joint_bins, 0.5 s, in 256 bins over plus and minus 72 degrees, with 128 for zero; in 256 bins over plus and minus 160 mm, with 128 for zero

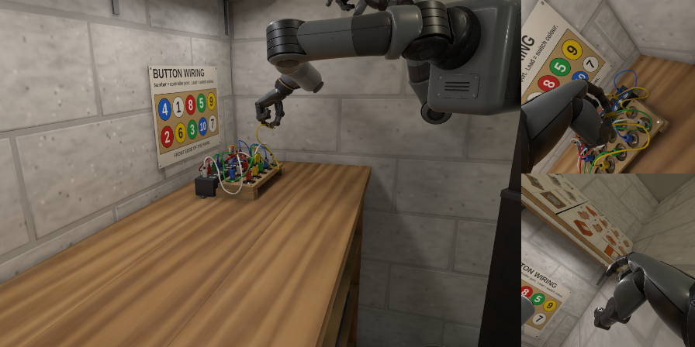R joints 45 -1 -23 129 3 -74 18, 532 59 1402, 68 46 -57, 47 33 82, 43, tips 17 6 119, 27 87 120, 6 44 75, -13 40 67. L joints 65 69 -76 109 44 -78 86, 628 270 1040, -5 13 -99, -90 -43 -1, 0, tips 17 -34 108, 25 -56 109, 6 -45 65, -13 -42 58. Torso joints 747. Base. Camera -442 959 1226, 82 -50 -27, -53 -85 -2

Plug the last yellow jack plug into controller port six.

129 128 128 128 128 127 128 115 128 128 128 128 128 128 128 128 128 128 128 128 131 123 118 99 121 120 112 0 128 127 127 128 129 127 128 128 128 128 127 127 126 128 128 128
